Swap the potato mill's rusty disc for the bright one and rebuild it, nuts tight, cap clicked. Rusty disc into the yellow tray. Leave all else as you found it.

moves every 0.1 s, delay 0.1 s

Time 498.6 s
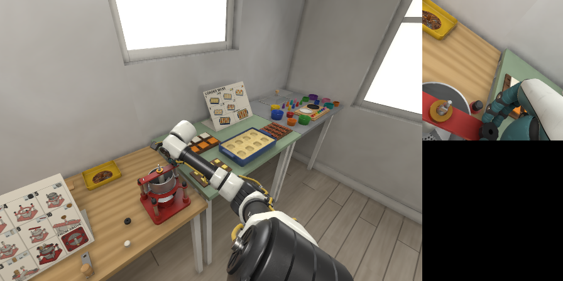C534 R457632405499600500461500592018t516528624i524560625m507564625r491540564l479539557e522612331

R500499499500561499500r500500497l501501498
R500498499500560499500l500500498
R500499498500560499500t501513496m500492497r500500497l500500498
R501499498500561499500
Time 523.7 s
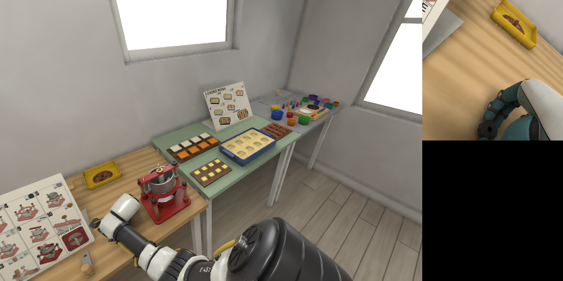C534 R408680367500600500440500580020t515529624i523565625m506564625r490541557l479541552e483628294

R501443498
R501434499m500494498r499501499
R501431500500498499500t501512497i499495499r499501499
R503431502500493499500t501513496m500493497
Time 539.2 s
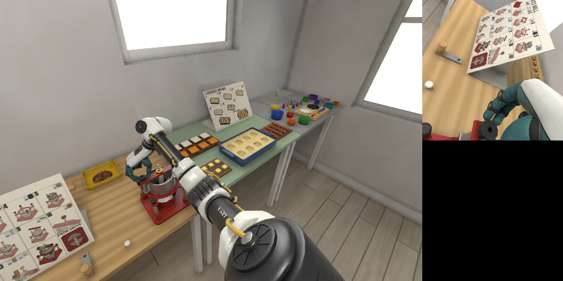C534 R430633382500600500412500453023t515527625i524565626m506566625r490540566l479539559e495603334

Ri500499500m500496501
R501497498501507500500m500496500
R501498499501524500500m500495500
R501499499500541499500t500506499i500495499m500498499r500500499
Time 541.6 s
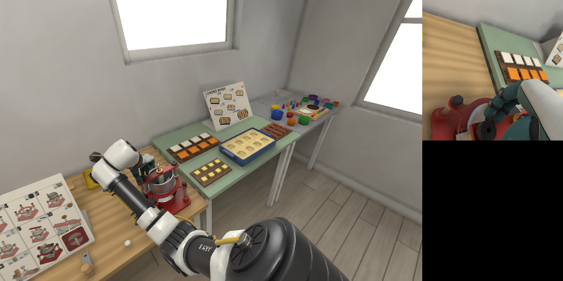C534 R430633383501600500480500598034t515522624i524571625m506571625r490540562l479539555e486622310

R499498498500441500500r500500502l500500502
R499498498499442501500r500500502
R500498498499442501500r500500502l500500502
R501498498499441501500r500500502
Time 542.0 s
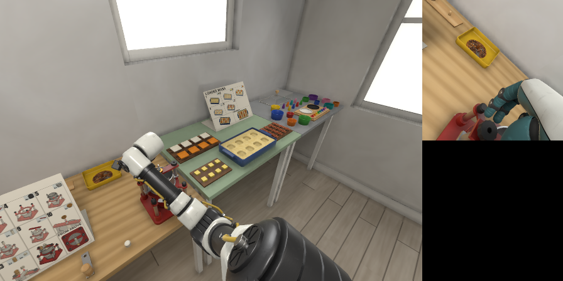C534 R430633382501600501415501553033t515523624i524571625m506571625r490540564l479539558e503619322

R500498498499442501500l500500502
R500497499499443500500t500505500i500495500m500495500r500501501
R500497499498446500500
R500497499498450501500t500505500i500495500m500495500
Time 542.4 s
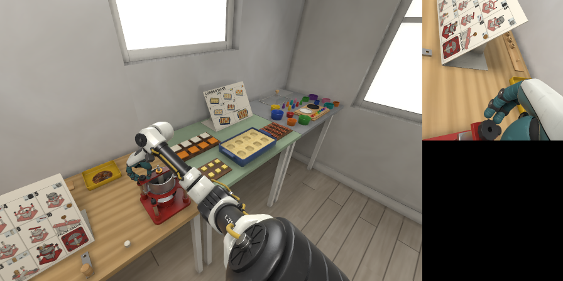C534 R430633382501600501402502478026t515526624i524567626m506568625r490540566l479539559e501608332

R499497498499467501500t500504500i500494500m500495500
Rt500501500m500495500
Rt500499500i500499500m500495500
R502498498t500505499i500498499m500499499
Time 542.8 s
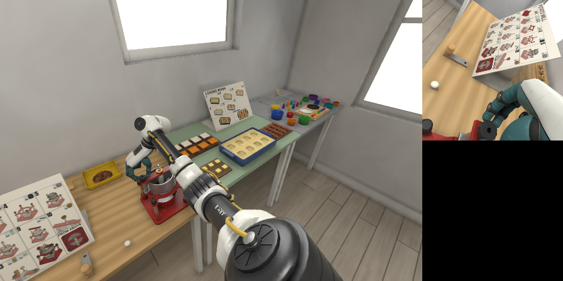C534 R430632382500600500413500451022t516526625i524564626m506563626r490540566l479539559e495603334

Rt500512497i499495498m500498498r500500498l500501498
Rt500513497m500497498r500500497l501500497
Rt500511497i499494498m500495498l501501497
Rr500500497l501501497
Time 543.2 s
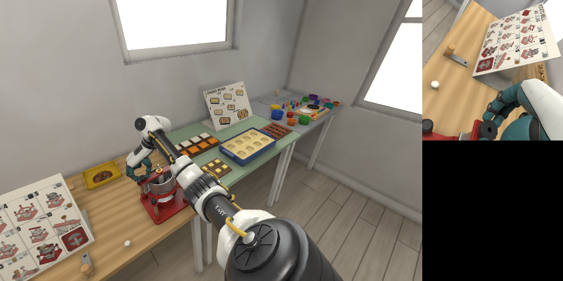C534 R430633382500600500413500452020t516529624i524564625m506564625r491540563l479539557e495603334

Rr500500497
R499497498l500500498
Rr499500497l500500498
hold
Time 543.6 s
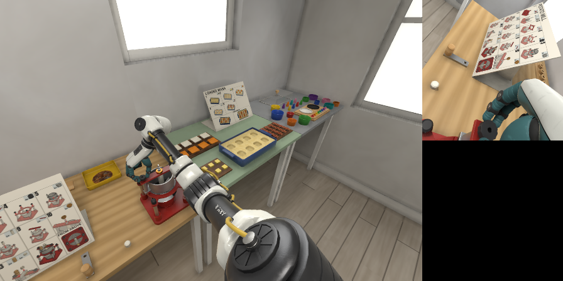C534 R430633382500600500412500452020t516528624i524563625m506564625r490540560l479540554e495603334

Rr500501497l500501498
hold
hold
R500497498500511500500r499501499l500501499
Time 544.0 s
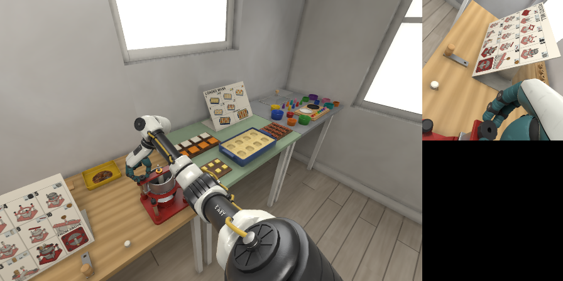C534 R430633382500600500412500452020t516528624i524563625m506564625r490541557l479541552e495603334

R500497498500530500500
R501498498500546500500
R502497498501553500500i499495499r500501499
R501497498501556500500t503512497m500495498
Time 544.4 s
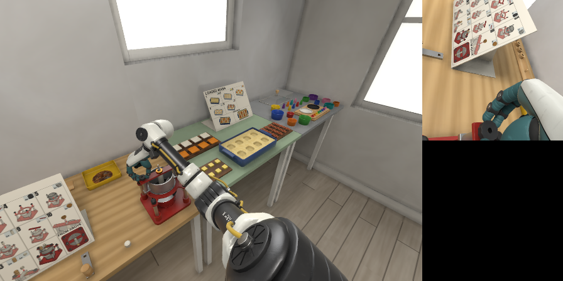C534 R430633382501600500400501503020t514529624i524563625m506564625r490542557l478542551e505612330

R499498498500558501500t503513497i499494499m500494498r500501499
R499498499500559501500t503514496i499493498m500493497
R500498499500559500500
R500498499500558499500
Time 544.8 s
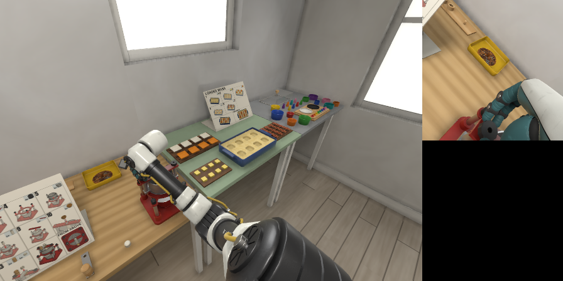C534 R430633382499600499432500573019t514529624i524563625m507564625r490543556l478542551e500622318

R500498499500560499500t503514496
R501497498501560498500
R501498498500561498500
R501498498500561499500
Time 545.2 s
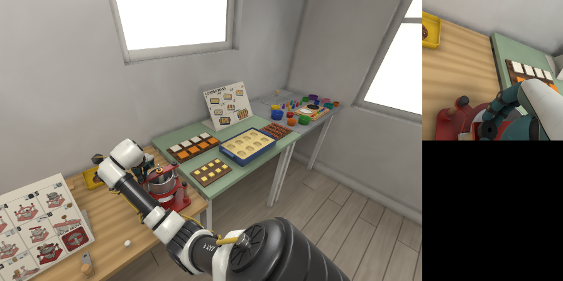C534 R430633382499600500507500600019t515529624i524563625m507564625r490543556l478542551e481620308

R501497498500560499500
R501497498500550498500t502508498i499496499m500496499
R500497498500528499500t500501500i500499500m500499500
R501497498500499499500t500498500i500502500m500502500
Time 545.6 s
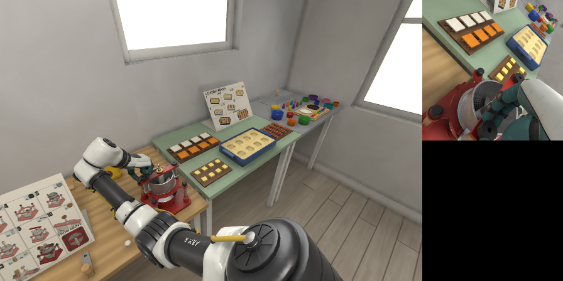C534 R431633382500600500566500575020t515528624i524563626m507564625r490543556l478542551e468610309

R501498498500469500500t500496500i500504500m500504500
R501498498500449500500t500495500i500508500m500506500r500499502l500499501
R501498498500441500500t500495500m500505500r500498504l501498503
R500498499500440500500t500498500i499504500r500499503l500499503
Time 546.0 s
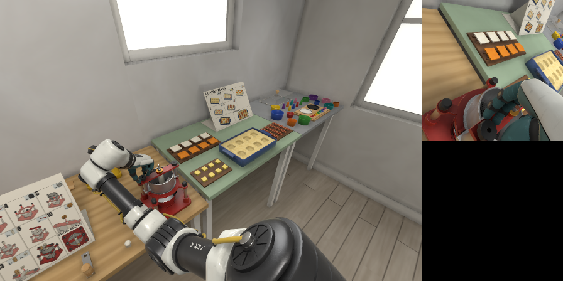C534 R430632382500600500516500599032t515523624i525570626m507570625r490542558l478541552e478619308

R500499499500440500500i499500500r500499506l501499505
R499499499500439500500
R499498498500440501500r500499504l500500503
R499497498499441501500r500500502l500500502
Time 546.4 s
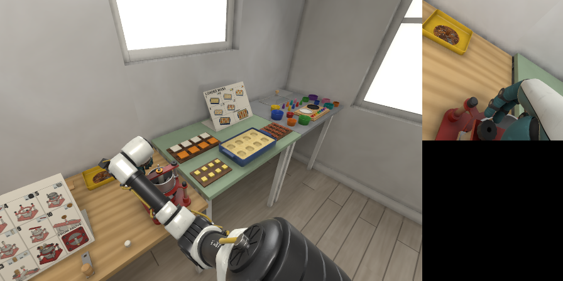C534 R430633382501600500446500584033t515522624i524571626m507571625r490540563l479540557e492623313

R500498497499442501500r500500502
R500498498499441501500
R500498498499443501500l500500501
R500497499499444501500t500505500i500494500m500495500
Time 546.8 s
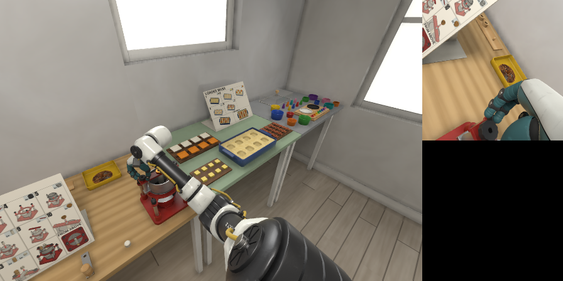C534 R430633382501600501401501511033t515522624i524570626m507571625r490540566l478540559e505613329

R500497498499445501500
R500497498499454501500t500505500i500494500m500495500
R500497498499474500500t500505500i500494500m500495500l501499500
Rt500499500i500494500m500495500
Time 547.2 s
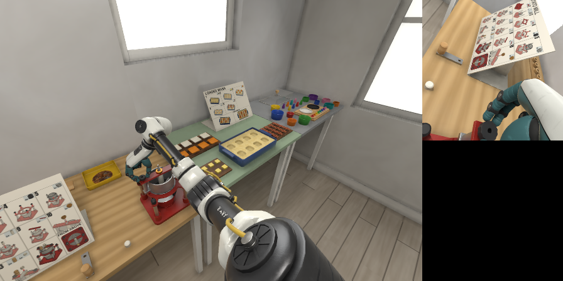C534 R430632382500600500412500452022t515527625i524564626m507565626r490540566l478539559e495603334

R501498498i500498500m500497500
R501498498500508500500t500507498i499496498m499498498
R501499499500526500500t501514497i499495498m499497498r500500497l500501498
R501499499500543500500t501518495i499493497m499494497l501500497
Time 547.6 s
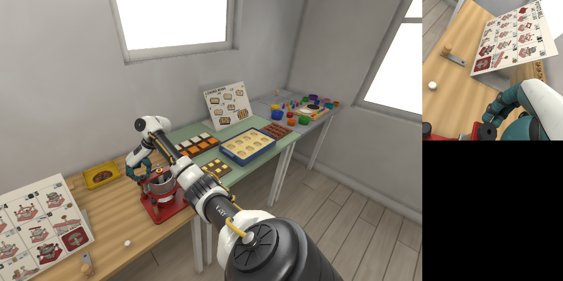C534 R430632382501600500406501465020t515527624i524562626m506564625r490540565l479539559e499605333

R501498499500552500500t502516496r500500497l501500497
R500498498501555500500i499492497r500500497l501500498
R499498498501557500500r500500497l500500498
R499498498501559501500r500500497l500500498
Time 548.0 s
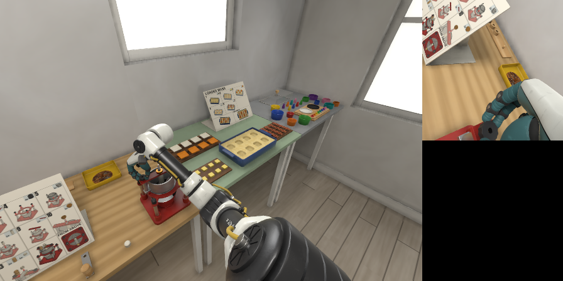C534 R430633382501600500407501537019t514529624i524562625m506564625r490540561l479539555e505617325

R500498499500559501500
R501498499500559500500t503514496i498492498m500493497r500501497l500501498
R501498499500560499500
R501498499500560498500
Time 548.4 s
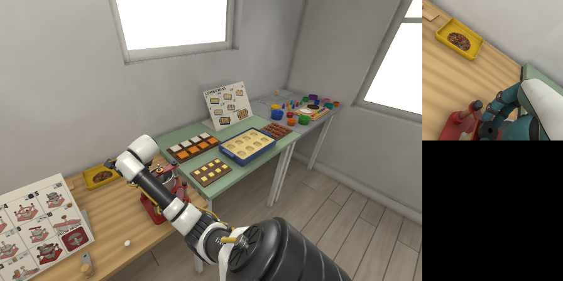C534 R430633382499600499463500593019t515529624i524562626m506564625r490541558l479540553e491623312

R500498498500560498500r500501498l500501498
R500498498500561499500
R501498498500560499500
R501498498500554499500t501509498i499494499m500496499
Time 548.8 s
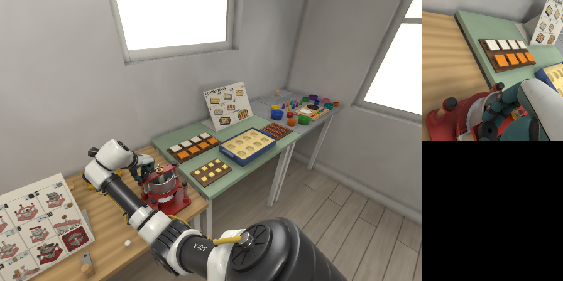C534 R430633382499600500544501590019t515529624i524562626m506564625r490541556l478541551e473615308

R501497498500532499500t500502500i500499500m500499500l500500501
R501497498500505499500t500499500i500502500m500502500r500500501
R501498498500474500500t501497500i500504500m500503500
R501498498500453500500t501494500i500509500m500506500r500499501l500499501
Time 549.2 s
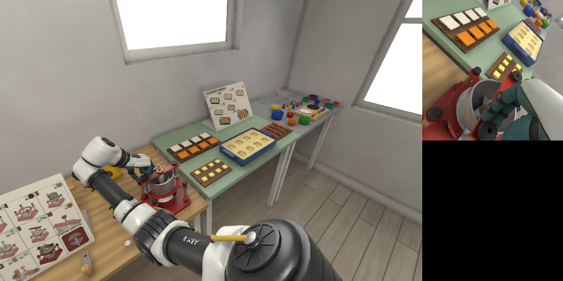C534 R431632382500600500556500583023t515527624i524565626m506566625r490541557l478541552e471612308

R501498498500442500500t500494500i499508499m500506500r500498503l501498503
R500498499500440500500t500497500i499504499m500503500r500499506l501498503
R500498499500440500500l501499505
R499498499500440501500t500501500l500500504
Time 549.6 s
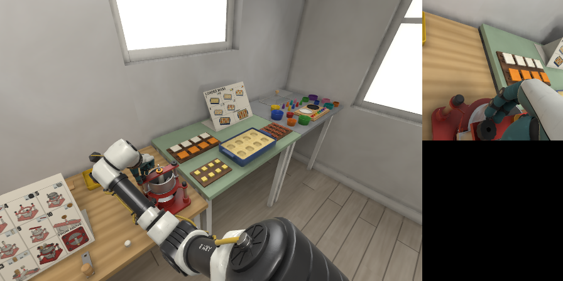C534 R430632382501600500478501598034t515522624i524571625m506571625r491540562l479539556e486622310

R499498498500441501500r500500502
R499498498500442501500r500500502l500500502
R500498498499442501500
R500498498499441501500r499500502
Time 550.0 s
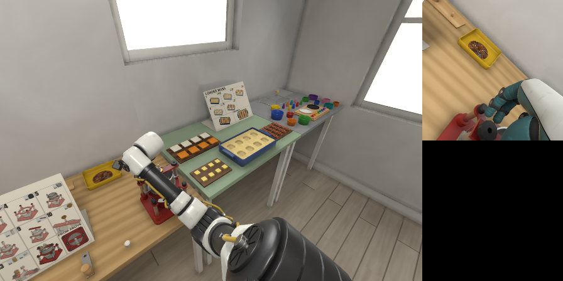C534 R430633382501600501415501552033t515523624i523571625m506571625r491540565l479539559e503619322

R500497498499442501500
R500497499499444501500t500505500i500496500m500495500r500500501
R500497499499445501500
R500497499499450501500t500505500i500496500m500495500
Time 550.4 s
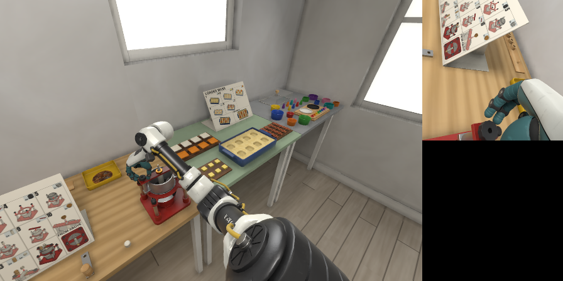C534 R430633382501600501403501477026t515526625i523568625m506567625r490540566l479539559e501608332

R499497497499469501500t500505500i500496500m500495500
Rt499500500i500496500m500495500
R501498498i500496501m500499500
Rt499500499i500496500
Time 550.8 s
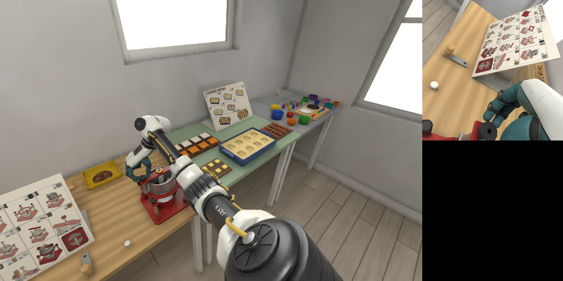C534 R430632382500600500413500451023t516526625i523564625m506563626r490540566l479539559e495603334

Ri500495500
Rt500505499i500498499m500497499
Rt500510498i499496498m500495498r500500498l500501499
R501498499500513499500t500511498r500500497l501500497
R501498499500532499500t500511498i499495499l501501497
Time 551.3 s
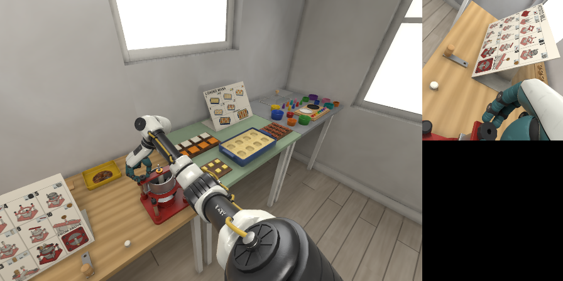C534 R430632382500600500412500452021t516527624i524562625m506563625r490540565l478539559e496604334

R501498498500547500500t501511497m500495498r500500497
R501498498501553501500i499494499m500494498r500500497l501500498
R500498498501556500500t502512497m500493497r500500497l500500498
R499498498500559500500t502513497i499493498m500492497r500500497l500500498
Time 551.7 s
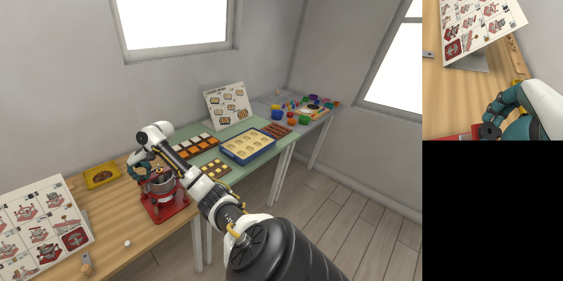C534 R430632382500600500401500514020t515528624i524562626m506564625r490540561l479540555e506615327

R499498499500559500500t502514496i499492497r500500497l500500498
R500498499500559500500l500501498
R501498499500558499500t503515496r500501498l500501498
R501498498500559499500m499492497
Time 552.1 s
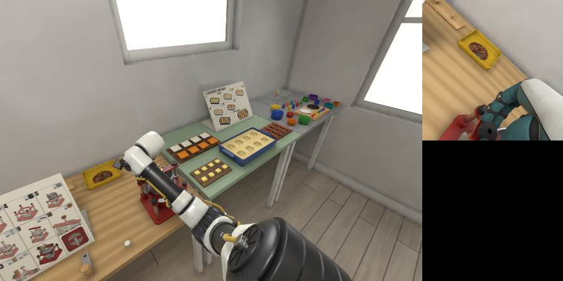C534 R430632382499600499441500581019t515528624i524561625m507564625r491540558l479540553e495623314

R501498498500561499500
R500498498500561499500r499501499l500501499
R500498498500560498500
R500498498500561498500
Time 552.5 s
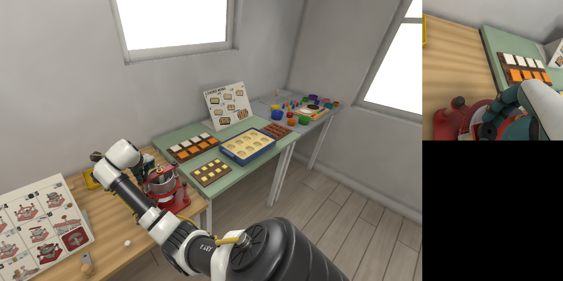C534 R430633382499600500520501598019t515528624i524562625m506563625r490541557l478541551e476617308

R501498498500548498500t501507498i499496499m500496498
R501498497500526499500t500501500i500501500m500499500r501500500l500499500
R501498498500495500500t500498500i500502500m500502500
R501498498500467500500t500496500i500504500m500504500
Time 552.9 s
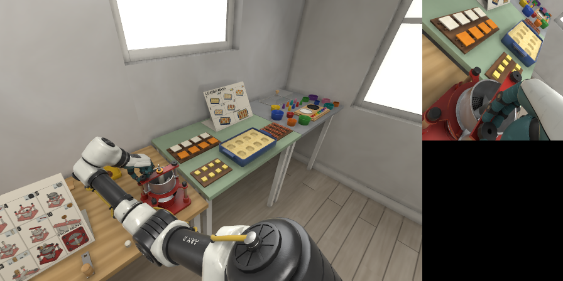C534 R431633382500600500567500575021t515527624i524563625m506564626r490541556l478541551e469610309

R501498498500448500500t500494500i500508500m500507500r500499502l500500501
R501498498500441500500m500506500r499499506l501499503
R500498499500439500500t500499500m500503500
R499498499500439500500l501499505
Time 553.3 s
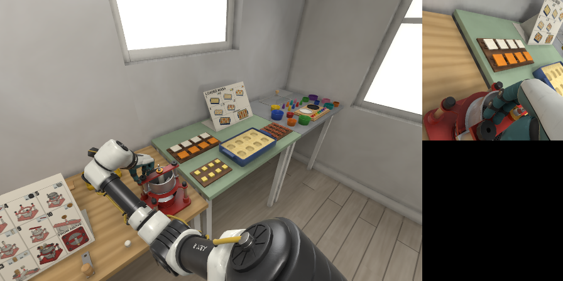C534 R430633382500600500503500600034t515521624i524571625m506571625r490540560l478540553e484621309

R499498499500441500500r500500502l500499504
R499498498500441501500r500500502l500499504
R500498498499441501500r500500502l500500502
R500497498499441501500r500500502l500500502
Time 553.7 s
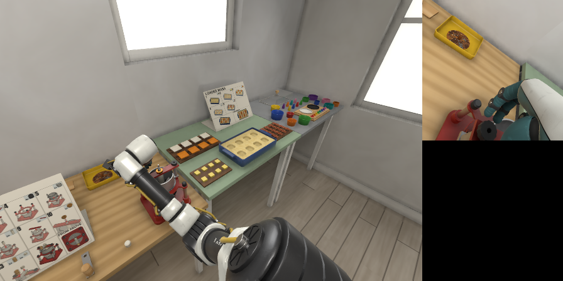C534 R430633382501600501437500577034t515522624i524571625m506571625r490540563l479539558e497622317

R500497498499442501500r500500502
R500497498499443501500
R500497498499444501500t500505500i499495500m500495500
R500497499499446501500
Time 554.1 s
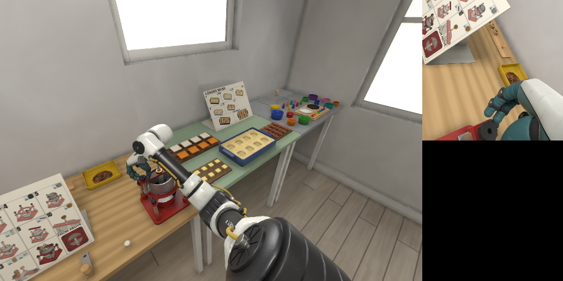C534 R430633382501600501400501499033t515523624i524571625m506571625r490540566l478539560e503610331

R500497499499456501500t500505500i500495500m500495500
R500497498499475500500t500504500i500495500m500495500
Rt500499500i500495500m500495500
R501498498500500500500i500494500m500497500
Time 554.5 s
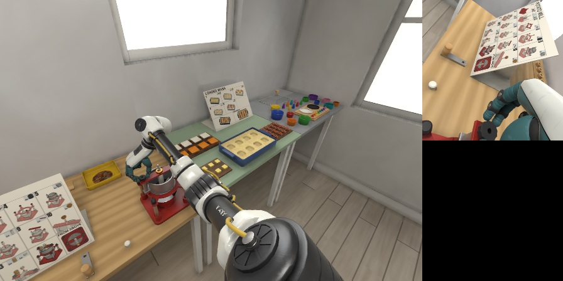C534 R430632382500600500413500451022t516527625i524564626m506564626r490540566l478539560e495603334

R500498498500510500500t499502499i500499499m500499499
R501498499500528500500t500510498i500498499m500497498r500500499l501500499
R501499499500545500500t501514497i499497499m500495498r500500497l501500497
R501498499500553500500i499496499
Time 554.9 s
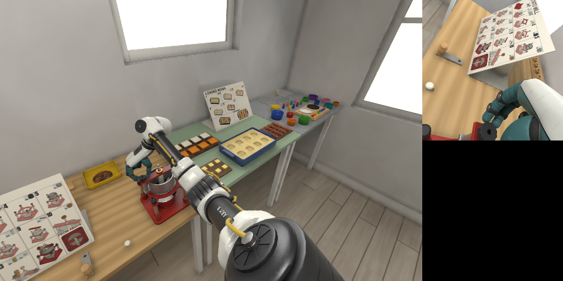C534 R430632382501600500406501466022t515526624i524562625m506563625r490540566l479539560e499606333

R500498498500556500500t502512497i499494498m500493497r500500497l501500497
R499498498501557500500t502513497m499492497r500500497l501501497
R499498498501559500500t502514496i499493498m499491497
R500498499501558500500r500500497l500500498
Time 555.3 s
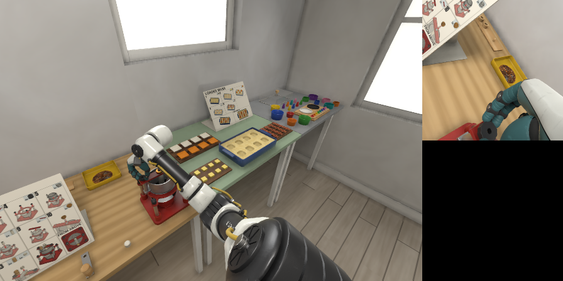C534 R430632382500600500412500548020t515528624i524562625m506564625r490540561l479540555e503620322

R501498499500559500500l500500498
R501498499500559499500r500501497l500500498
R501498498500560499500
R500499498500560499500
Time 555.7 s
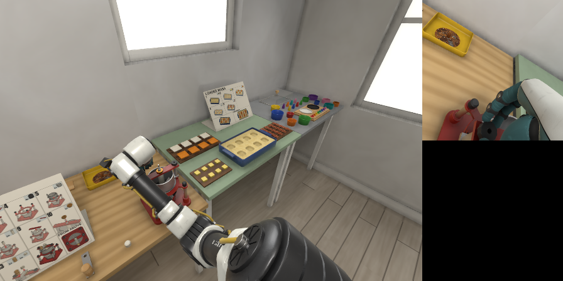C534 R430632382499600500474500597019t515528624i524562625m506563626r490540558l479540553e486622310

R500498498500561499500r500501498l500501499
R500498498500561498500
R501498498500552498500t502509498i499496499m500495498r500501500
R501498498500530499500t500502500i500499500m500499500r500500501l500499501
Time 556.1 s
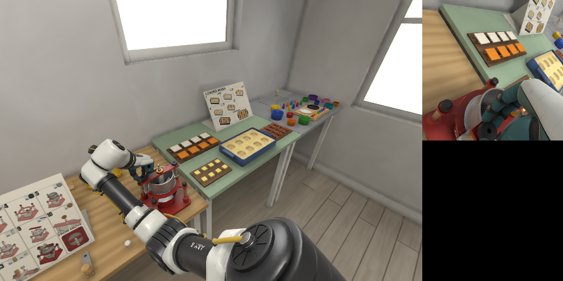C534 R430633382500600500554500584019t515528624i524562625m506563626r490542556l479541552e469611309

R501498498500502500500t500498500i500502500m500502500r500499501
R501498498499472500500t500497500i500504500m500504500
R501498498499451500500t500494500i500508500m500507500r500499501l501500501
R501498498500442500500m500506500r500499504l501499502
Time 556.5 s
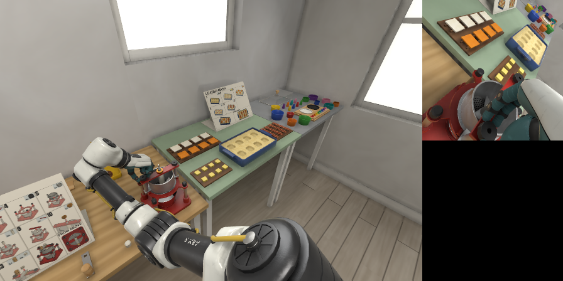C534 R431633382500600499547500588026t515525624i524566625m506567626r491541558l478540552e474616308

R500498498501439500500t500498500l500499505
R499498499500440500500r500499503
R499498499500440501500i499500500r500500502
R499498499500441501500t500501500r500500502l501500502
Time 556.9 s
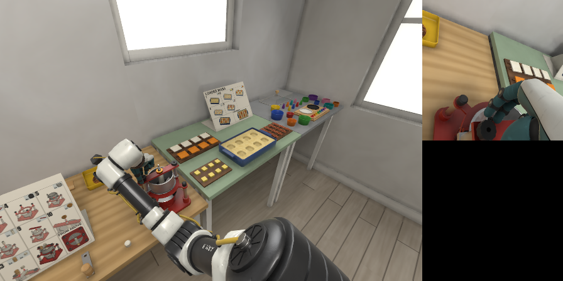C534 R430633382501600500467501594034t515522624i524571626m506571626r491539562l478538557e491623313

R500498498500441501500m500499500r500500502
R500497497499441501500r500500502
R500497497499440500500l500501501
R500497498499442501500r499500502
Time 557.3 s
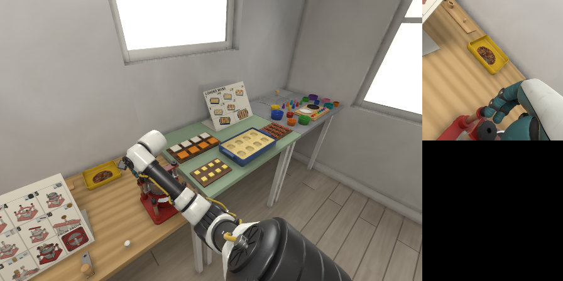C534 R430633382501600501409501541033t515523624i523571626m506571626r491539564l479538559e505616326

R500498499499444501500t500505500i500494500m500494500r499501502
R500498499498446501500
R499497499498452501500t500505500i500494500m500494500
R499496498499471501500t500505500i500494500m500494500
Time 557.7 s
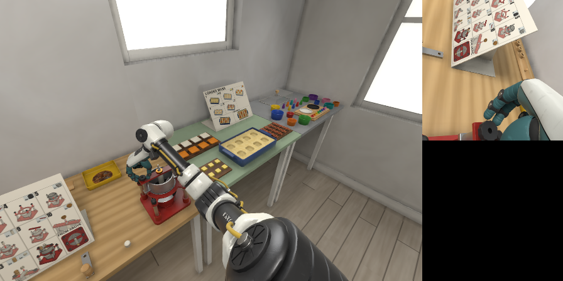C534 R430633382501600500406501467024t515527625i523566626m506566626r490540566l479539560e497605334

Rt499500500i500494500m500494500
Rt499502499i500498499m500498499
Rt499509498i500498499m500497498r500500499
R501498499t500515496i499496498m500495497r500500497l500500497
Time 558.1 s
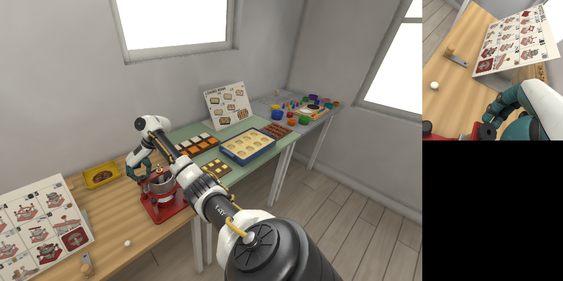C534 R430632382500600500413500451022t516526625i524562626m506563626r490540566l479539560e495603334

Rt500517495i499493498m500492496
Rr500500497l501500497
R500497498500514500500r500500497l501501498
R500498498500534500500t500515496m500491497l501501498
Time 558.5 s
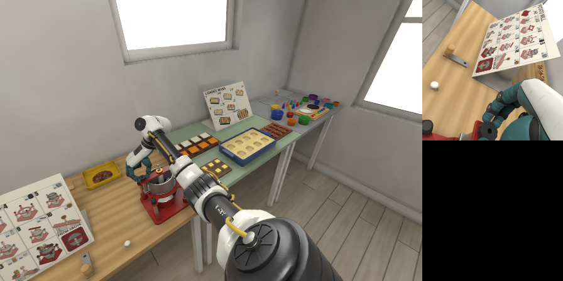C534 R430633382500600500412500453019t516528624i524562625m506563626r490540563l479540556e496604334

R501498498501548500500t500512497i499495498m500492497r500500497l500500498
R501498498501554500500i499496499m500493498l500500498
R500498498500557500500t501513497i499495499m499492497r500501497l500500498
R500498499500559500500t502514496i499494498m499491496r500501497l500501498
